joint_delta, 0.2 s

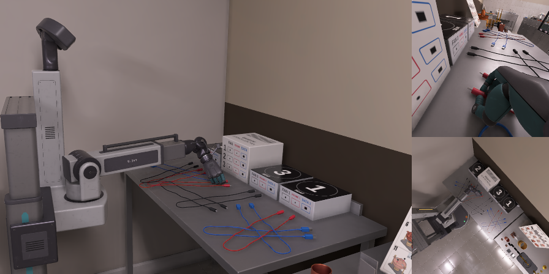R joints -11 92 103 -42 -82 123, 714 -1 -5, 48 -2 -88, -14 -99 -5, 0, tips 18 35 103, 19 58 102, 7 34 83, -8 30 75, -18 31 67. Torso joints 451. Base. Camera -127 -1646 683, 40 89 -24, 92 -40 3

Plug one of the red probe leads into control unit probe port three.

R500509501501493494500t501512494i502490495m500498496r500499496l501500496 B500500500
